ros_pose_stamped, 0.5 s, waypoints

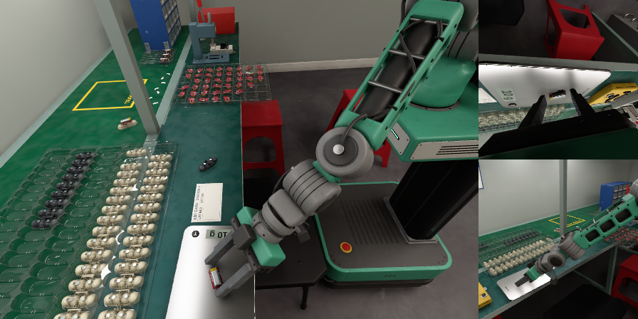R 644 428 35, 68 28 -68, -38 93 0, 56. Camera 574 621 546, 3 -72 -70, -100 1 -5
pose: {position: {x: 0.6436, y: 0.4276, z: 0.0352}, orientation: {x: -0.177, y: 0.900, z: 0.077, w: 0.392}}
gripper: {position: 0.0564}

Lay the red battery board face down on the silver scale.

pose: {position: {x: 0.6159, y: 0.4164, z: 0.0789}, orientation: {x: -0.177, y: 0.900, z: 0.078, w: 0.392}}
gripper: {position: 0.0803}
